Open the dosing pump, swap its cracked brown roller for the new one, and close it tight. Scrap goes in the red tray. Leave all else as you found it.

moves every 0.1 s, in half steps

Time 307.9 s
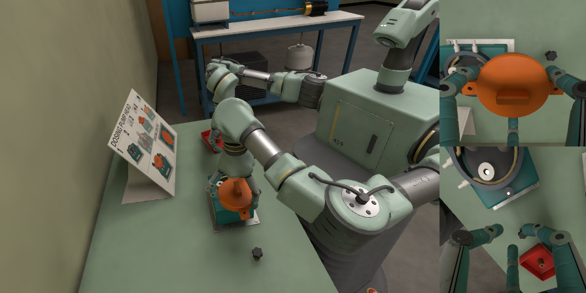C537 R498631415500600499428501569034t500475646i522512647m479512647e498587482 L504628361500600500566500424106t500562647i553470647m447471647e547584304

R489510611501404502500 L469502631
R491522600503404500500 L473512613
R494538581502404499500 L478522590
R497566551502408499500 L487532557
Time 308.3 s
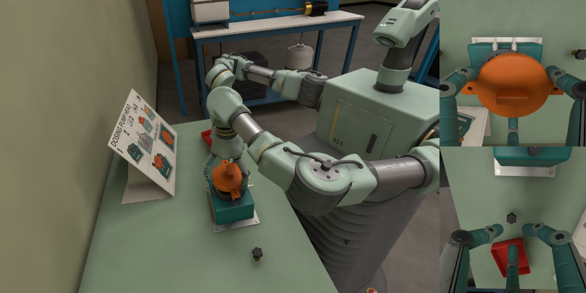C537 R497636431500600500403500524034t500475646i522512647m479512647e508588497 L499630379500600499566499425106t500562647i553470647m447471647e541585322

R500588527500414500500 L494534529
R503590510501432502500 L500526510
R502578503501450502500 L502514503
R504550502500472500500
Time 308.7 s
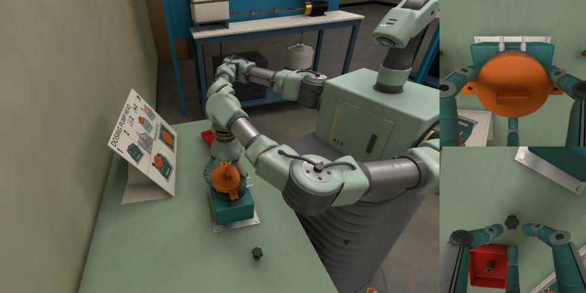C537 R496649433500600500401500488034t500475646i522512647m479512647e511592501 L499635381500600500566500424106t500562647i553470647m447471647e540588325

hold
hold
hold
hold
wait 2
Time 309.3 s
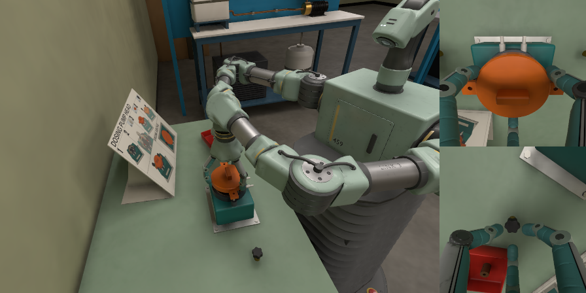C537 R496652433501600500401501484034t500475646i522512647m479512647e512593501 L499635381500600500565500424106t500562647i553470647m447471647e540588325

L503498498
L503500498
L503504498
L503508498
L503510498
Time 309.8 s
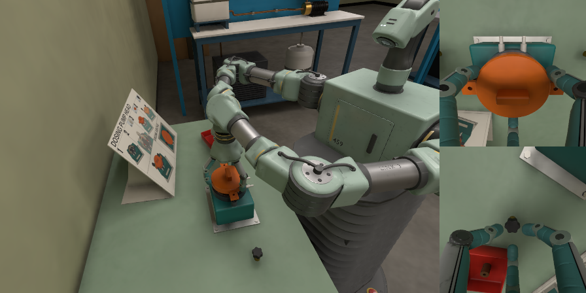C537 R496652433501600500401501484034t500475646i522512647m479512647e512593501 L499636381500600500566500424106t500562647i553470647m447471647e540589325

L504510499
L503510500
L503510500
L503510500i483507500
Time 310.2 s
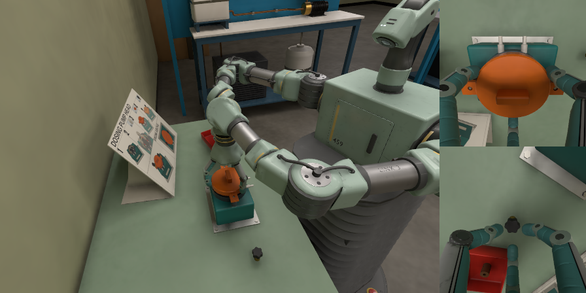C537 R496652433501600500401501484034t500475646i522512647m479512647e512593501 L499638381500600500566500424106t500562647i553470647m447471647e540591325

L504510499
L504510499
L503508498i482506500
hold
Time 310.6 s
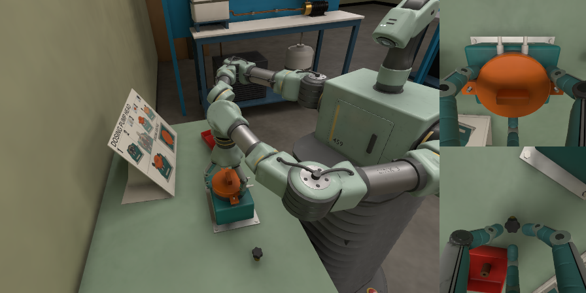C537 R496652433501600500401501484034t500475646i522512647m479512647e512593501 L499640381500600500565500424106t500562647i553470647m447470647e540592325

hold
hold
R503510498t500495500i504503500m496503500 Lt500497500i491503500m508503500
R503524498 Lt500501500i500500501m500500501
R505534496500500503500i503502500 L502488499t500502500i501499500m499499500
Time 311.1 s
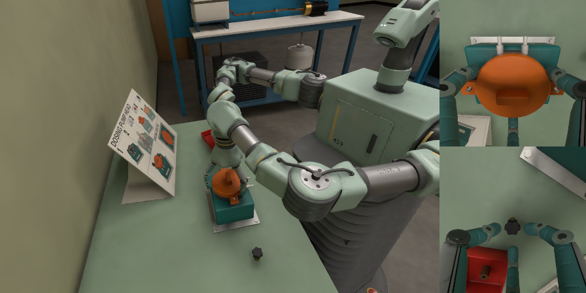C537 R497654433501600500401501484042t500471646i525514647m476514647e512594501 L499640381500600500566500424109t500563647i555470647m446470647e540592324

R503536498t500499500 L503474500t500503500i502499500m498499500
R504532499 L503456500t500504500i502498500m497498500
R504528499 L504442499t500507500i506496500m494496500
R504518499500502500500 L504444499t500505500i505497500
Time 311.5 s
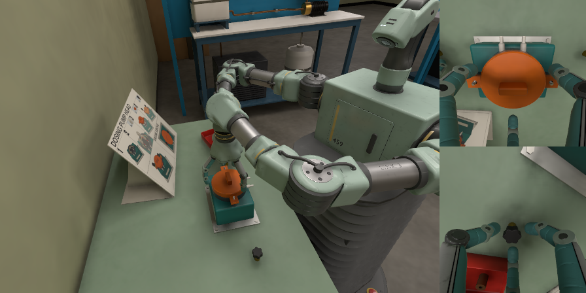C537 R497659433500600500401500484043t500470646i525515647m475515647e512596501 L499634381500600500566500424119t500569647i559467648m442467647e540588325

L504452499i503498499
R502502499 L504468499i501499499
hold
hold
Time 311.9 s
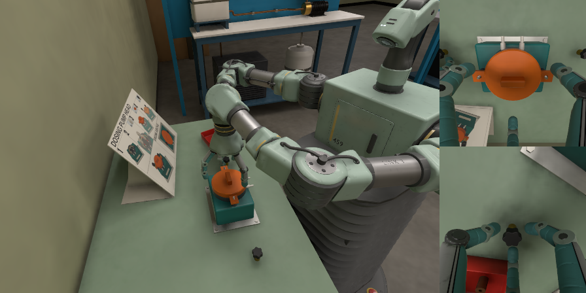C537 R497660433500600500401500485043t500470646i525515647m475515647e511596501 L499629381500600500566500424123t500570647i560466647m440466647e540584325

hold
hold
Rt500504500i496497500m504497500 L509496481t500495500i496502500m503501500
Rt500512500i489494500m511493500 L515496462t500487500i490506500m510505500
Ri489494500m511493500 L527494431i490506500
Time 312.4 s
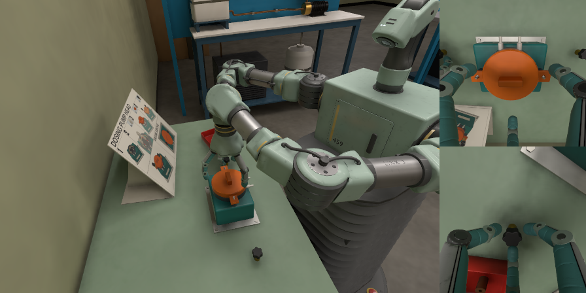C537 R497660433500600500401500485034t500475647i522512647m478513647e511596501 L499629379500600500565500424114t500564647i557468647m443467647e541584323

R503494498t500511500i493496499m507496499 L536492407i490506500m509505500e522512415
R503478498t500502498i496497497m505497497 L544492387t500497500i490506500m509506500e532510398
R503456498t500503497i495496496m506496496 L547492377t500497500i489506500m510506500
R503422500 L549492373t500495500i489506500m510506500
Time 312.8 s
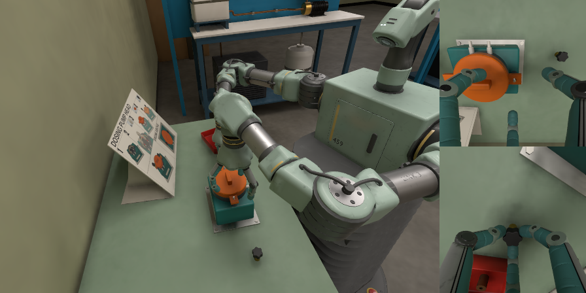C537 R497658433500600500401500485024t500479646i517509646m483510647e511595501 L505628363499600500565500424090t500556647i544475647m455474647e545585307

R503394500i495498498m505497498 L551492372t500492500i489506500m510506500
R504374495500496500500t500504499 L551498372499502498500t500491500i489506500m510506500
R504366485500490500500 L549510376t500491500i489506500m511506500
R503376463500478500500i494498498m506497497 L541540394t500488500i495502500m510506500
